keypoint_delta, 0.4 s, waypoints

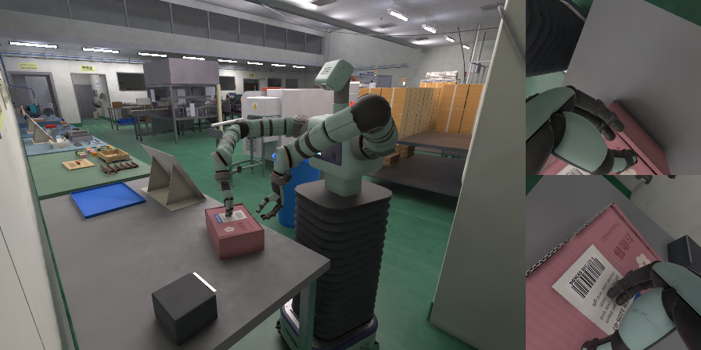R -143 444 928, -11 98 17, 30 19 -93, 53, tips 13 6 105, 18 72 106, 3 72 105. L -5 384 769, -76 58 -31, -48 -81 -34, 22, tips 13 -22 105, 18 -57 106, 3 -57 105. Base. Camera 545, 0 31 95, 100 1 0

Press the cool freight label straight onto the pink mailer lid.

R500506499498497507500501499t500500500i501507500m500500500 L502499479498496498502503501t500499500i500500500m500500500 B500500500
